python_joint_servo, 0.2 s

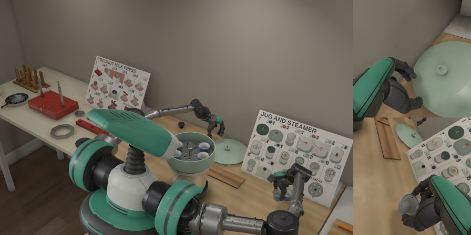R joints 117 76 -110 94 115 -53 -38, 551 -341 78, 0 0 -100, 68 73 0, 25, tips 15 19 124, 15 74 125, 6 43 65, -10 41 58, -21 40 52. L joints 106 15 -104 44 94 -48 13, 756 95 73, -1 0 -100, -95 31 1, 43, tips 15 -18 124, 24 -75 126, 6 -76 125, -10 -40 66, -22 -39 60. Torso joints 176. Base. Camera -666 -752 1234, 67 51 -54, 60 -80 -2
right.servo_j([2.048, 1.319, -1.920, 1.638, 2.011, -0.926, -0.660])
right.gripper.move(0.025)
right.move_thumb(0.015, 0.019, 0.124)
right.move_index(0.015, 0.074, 0.125)
right.move_middle(0.006, 0.043, 0.065)
right.move_ring(-0.010, 0.041, 0.058)
right.move_little(-0.021, 0.040, 0.052)
left.servo_j([1.847, 0.265, -1.808, 0.770, 1.635, -0.833, 0.235])
left.gripper.move(0.043)
left.move_thumb(0.015, -0.018, 0.124)
left.move_index(0.024, -0.075, 0.126)
left.move_middle(0.006, -0.076, 0.125)
left.move_ring(-0.010, -0.040, 0.066)
left.move_little(-0.022, -0.039, 0.060)
torso.move(0.176)
base.move(0.000, 0.000, 0.000)

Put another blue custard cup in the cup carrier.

right.servo_j([2.112, 1.309, -1.848, 1.666, 2.059, -1.088, -0.707])
right.gripper.move(0.010)
right.move_thumb(0.016, 0.033, 0.122)
right.move_index(0.016, 0.061, 0.123)
right.move_middle(0.006, 0.044, 0.063)
right.move_ring(-0.010, 0.041, 0.057)
right.move_little(-0.021, 0.041, 0.052)
left.servo_j([1.848, 0.266, -1.808, 0.772, 1.635, -0.833, 0.237])
left.move_index(0.024, -0.076, 0.126)
left.move_ring(-0.010, -0.040, 0.065)
left.move_little(-0.021, -0.039, 0.060)
